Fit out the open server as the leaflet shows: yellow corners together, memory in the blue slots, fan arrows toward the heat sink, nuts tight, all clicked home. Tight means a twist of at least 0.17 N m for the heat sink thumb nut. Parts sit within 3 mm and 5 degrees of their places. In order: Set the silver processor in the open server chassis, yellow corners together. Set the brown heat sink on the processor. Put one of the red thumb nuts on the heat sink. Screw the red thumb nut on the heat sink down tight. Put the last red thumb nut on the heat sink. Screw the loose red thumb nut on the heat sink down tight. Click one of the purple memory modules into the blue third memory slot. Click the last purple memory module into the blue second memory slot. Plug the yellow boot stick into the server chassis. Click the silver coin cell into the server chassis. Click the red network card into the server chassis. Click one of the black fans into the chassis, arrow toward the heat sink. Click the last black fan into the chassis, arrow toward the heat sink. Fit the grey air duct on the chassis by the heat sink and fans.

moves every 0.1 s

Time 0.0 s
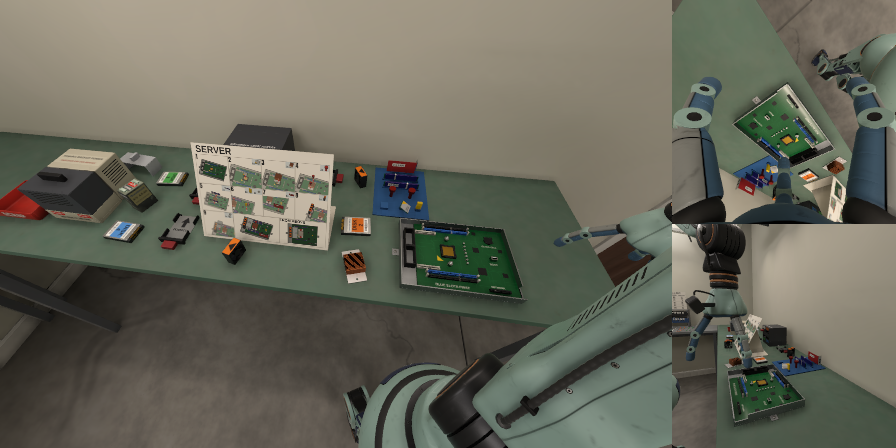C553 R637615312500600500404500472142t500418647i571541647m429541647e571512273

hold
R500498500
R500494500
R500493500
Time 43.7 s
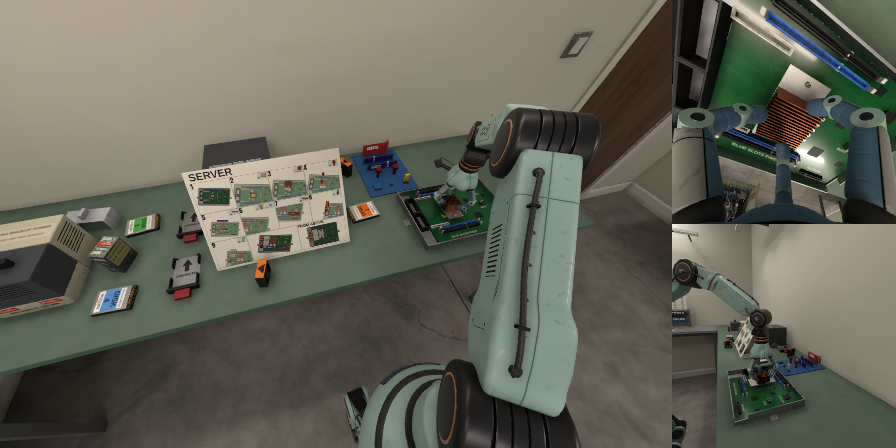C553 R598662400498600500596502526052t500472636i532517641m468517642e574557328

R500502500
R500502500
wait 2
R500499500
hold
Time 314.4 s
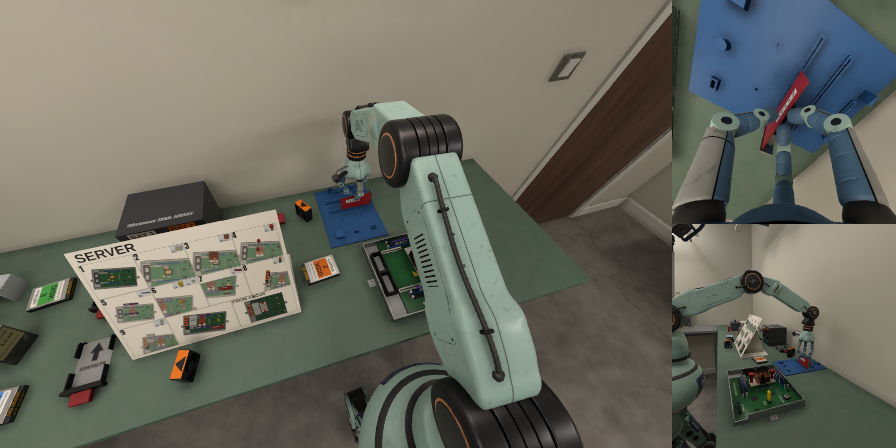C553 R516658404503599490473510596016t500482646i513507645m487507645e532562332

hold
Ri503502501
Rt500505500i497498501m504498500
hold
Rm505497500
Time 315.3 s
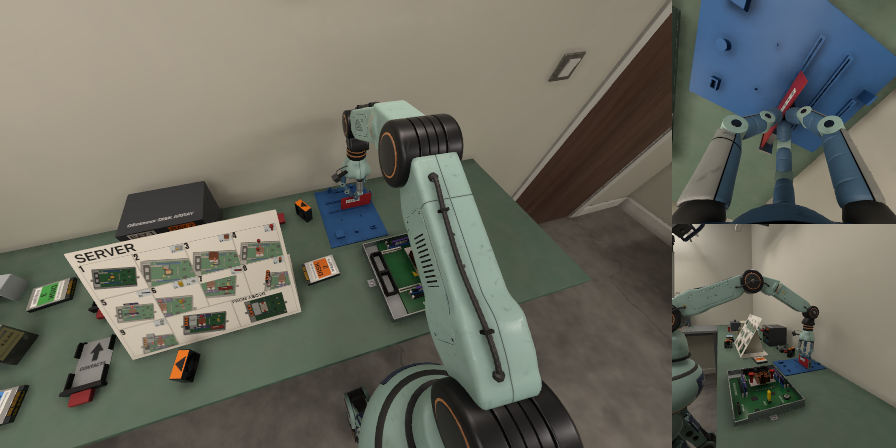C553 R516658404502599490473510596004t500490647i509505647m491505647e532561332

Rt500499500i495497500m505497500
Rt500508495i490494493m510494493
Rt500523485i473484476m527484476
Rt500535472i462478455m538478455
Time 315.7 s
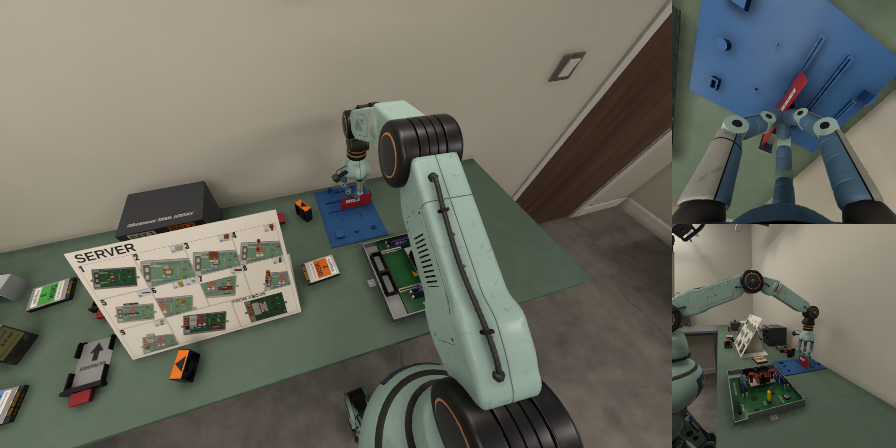C553 R516658404502599490473510596000t500491646i506503646m495503646e532561332

Rt500536470i460477451m540477451
hold
Rt500529476i462478455m538478455
Rt500529475i462477453m538477453
Rt500500501i492495495m508495495
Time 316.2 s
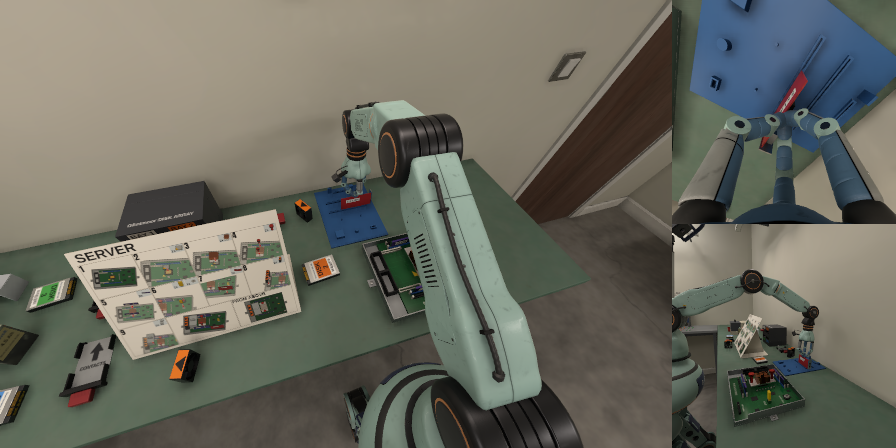C553 R516658404502599490473510596000t500496643i505504645m495504645e532561332

Rt500514491i475485479m525485479
Rt500520485i468481469m532481469
R500501500t500512491i477486480m523486480
R500500500t500493500i499498495m501498495
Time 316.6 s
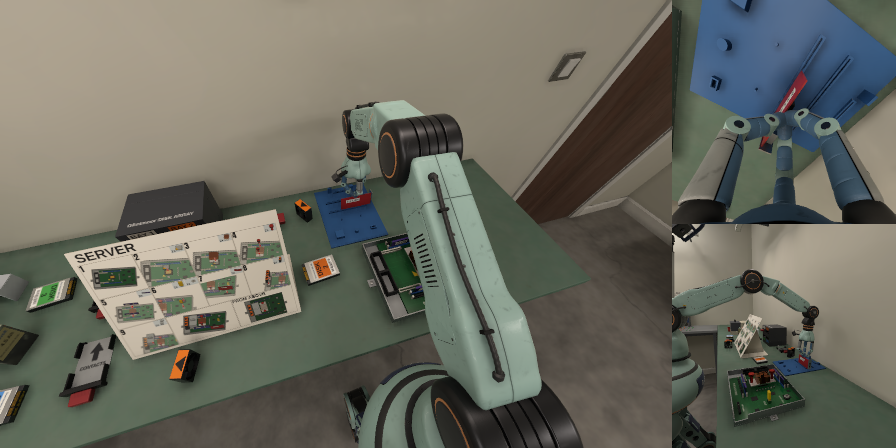C553 R516658404503599490473510596000t500496643i505504646m495504646e532561332

R500499500t500480503i515508500m485508500
Rt500481504i516510502m483510502
R500498501m485509503
hold
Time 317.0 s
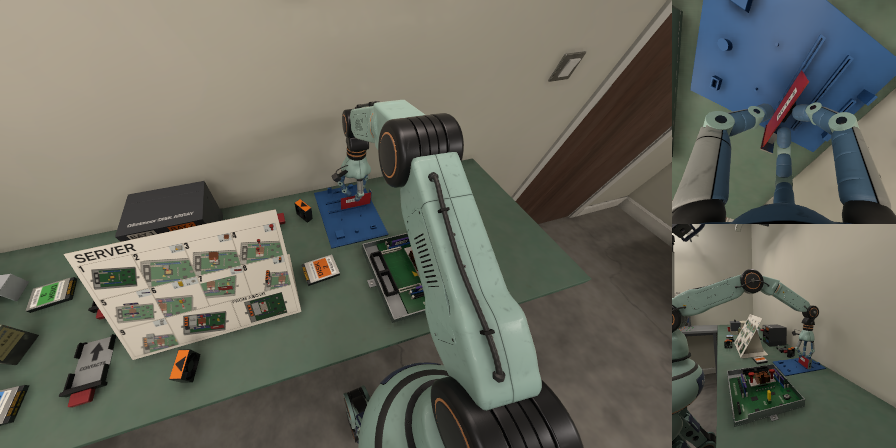C553 R516657404503599490473510596029t500476646i519511646m481511646e532561332

Rt500498500i503502500
hold
hold
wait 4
R498503502
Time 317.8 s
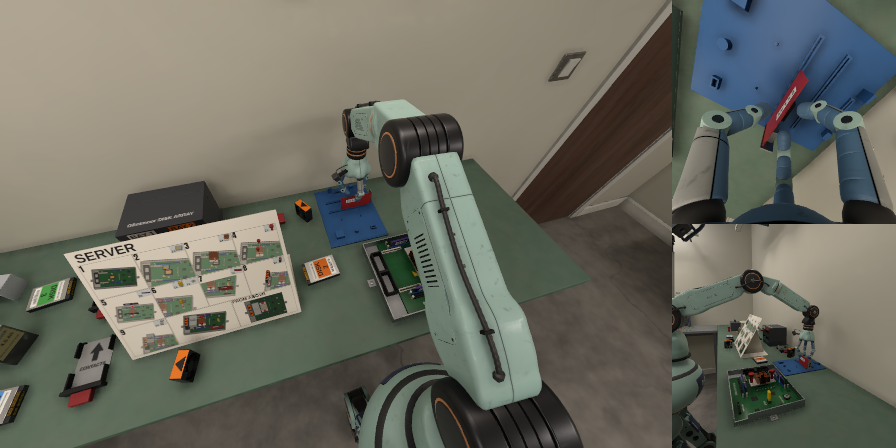C553 R516657404502599490473510596035t500474646i522513646m478513647e532561332

R496507503
R497509502
R499509500
R501508498
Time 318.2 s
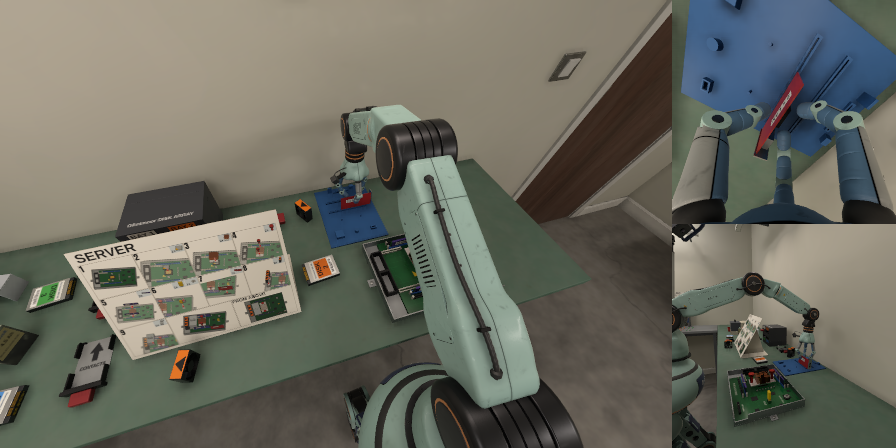C553 R515661404503599490473510596035t500474646i522513646m478513647e531564333

R501506498
hold
R500501500
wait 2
Rt500505500i496497500m505497500
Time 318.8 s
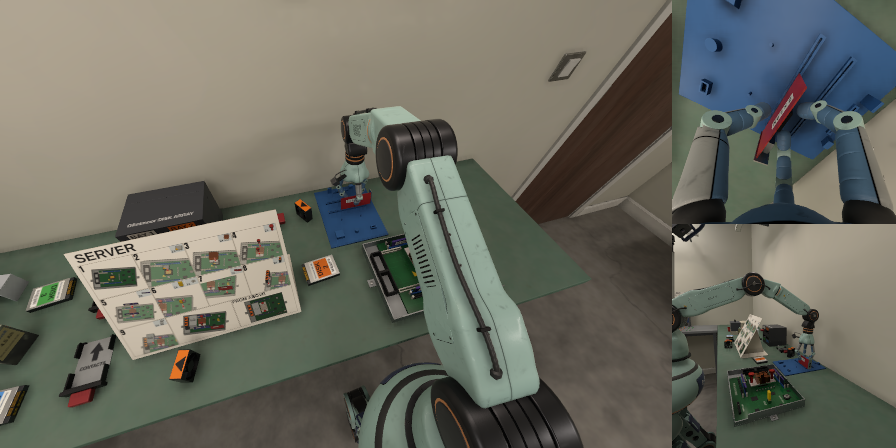C553 R515662404503599490473510596035t500474646i522513646m478513647e531564333

hold
hold
Rt500505500i496498500m505497500
R500500500499499500500i496498500m505497500
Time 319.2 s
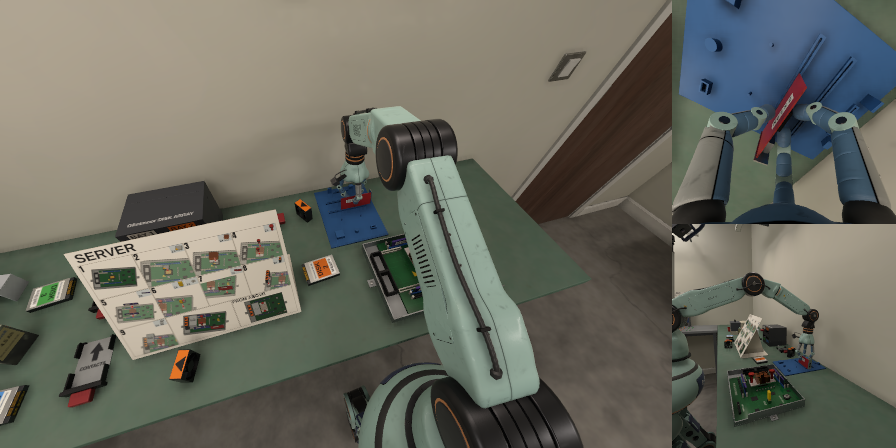C553 R515662404503599490473510596023t500481646i517510647m483510647e531564333

Rt500504500i496498500m505497500
R500501500500500500500t500505500i496498500m505497500
Ri496498500m505497500
Rt500505500i496497500m505497499
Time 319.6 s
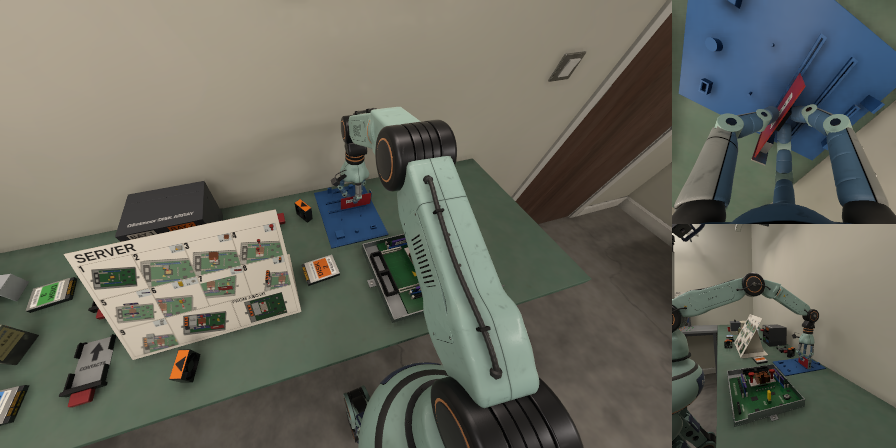C553 R515662404503599490472511595013t500485647i513508647m488507648e531565333

Rt500499500i496497500m500499499
Ri495497500
R500500500i495496499
Ri494496499
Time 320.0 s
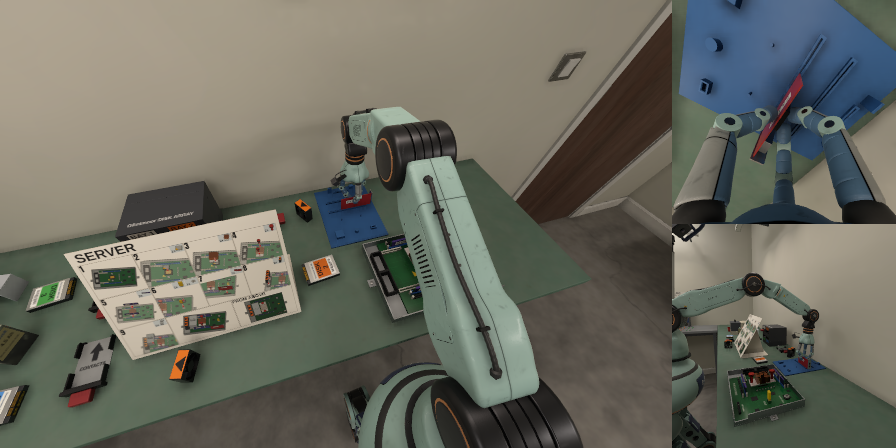C553 R515662404503599490472511595012t500483647i509506647m488507647e531565333

Ri494496499
Rt500502499i498498499m501500500
Rt500517492i481488486m519490488
Rt500531480i467480466m534481470
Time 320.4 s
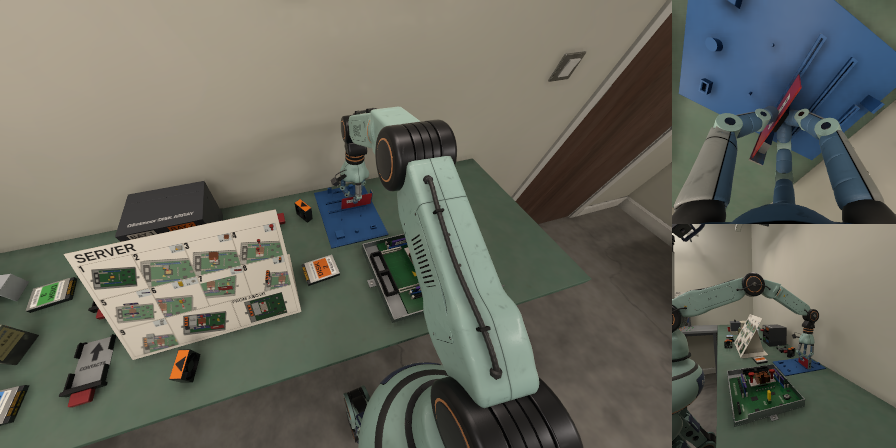C553 R515662404503599490472511595004t500485646i505505646m493505644e531564333

Rt500538470i461475450m539477456
Ri462476452
Rt500535472m536477458
Rt500535473
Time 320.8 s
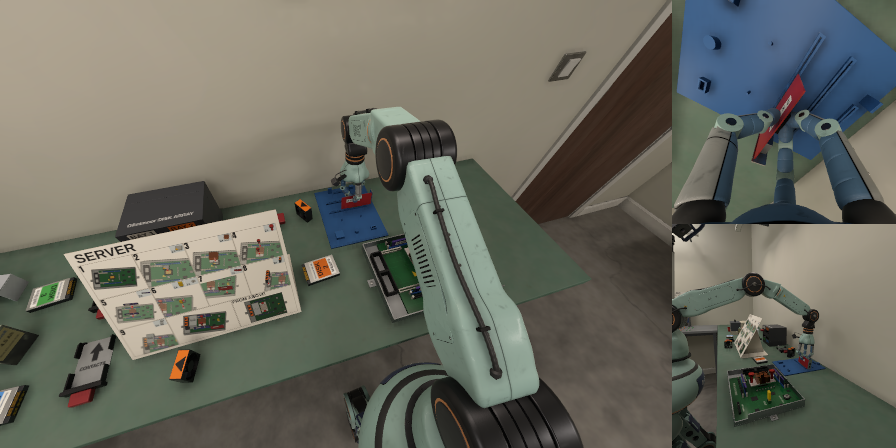C553 R515662404503599490472511595002t500488645i504506645m495506643e531564333

hold
hold
R500498500
R500497500
R500495500
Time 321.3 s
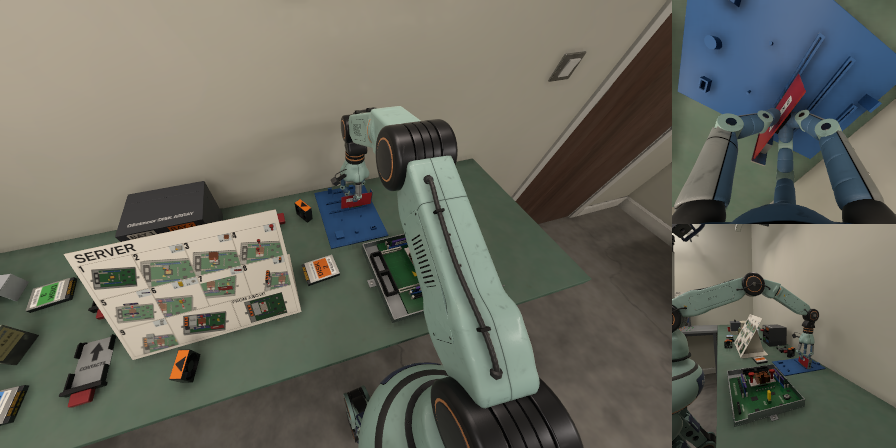C553 R515662404502599490472511595002t500488645i504506645m495506643e531564333

R500492501
R500482500
R503472497
R514464487
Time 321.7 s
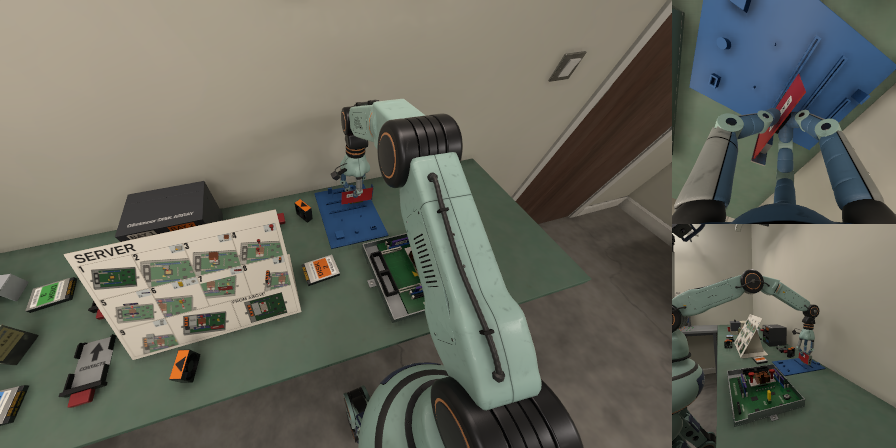C553 R515654404502599490472511595002t500488645i504506645m495506643e532560331

R526464476501500500500
R536475466
R543489460501500500500
R547497457502500500500
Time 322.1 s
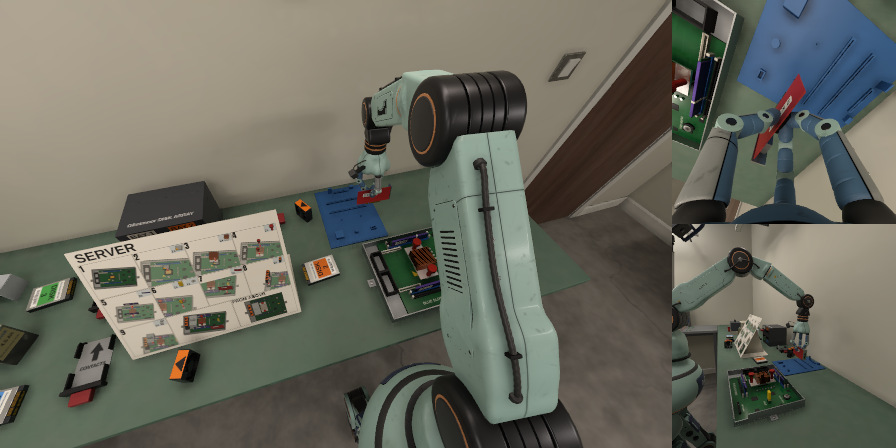C553 R527644393502600491472509596002t500488645i504506645m495506643e539541320

R547498457
R547498457501499499500
R546498458501499499500
R546498458501500500500
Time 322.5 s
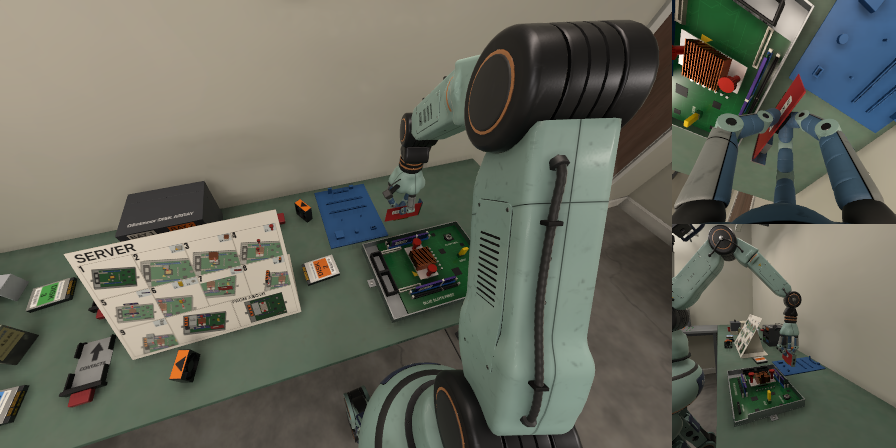C553 R550643372502600495471505596002t500488645i504506645m495506643e548527307

R546498457502500500500
R546498457
R546498458501500499500
R547498458501500499500
